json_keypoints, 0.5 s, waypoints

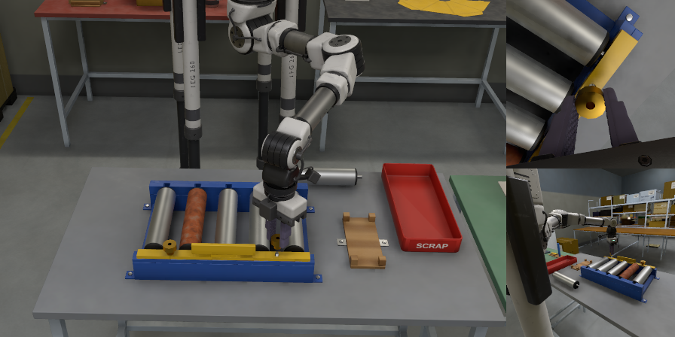R 846 -97 118, 1 0 -100, 85 52 0, 27. Base. Camera 1815 -417 989, -80 22 -56, 25 97 1
{"arm": {"points": [845.2, -96.8, 237.8, 825.9, -109.3, 117.7, 865.9, -84.7, 117.9]}, "base": [0.0, 0.0, 0.000]}

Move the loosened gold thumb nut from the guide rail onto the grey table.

{"arm": {"points": [750.5, -19.4, 254.2, 740.2, -19.6, 134.2, 760.2, -19.5, 134.2]}}
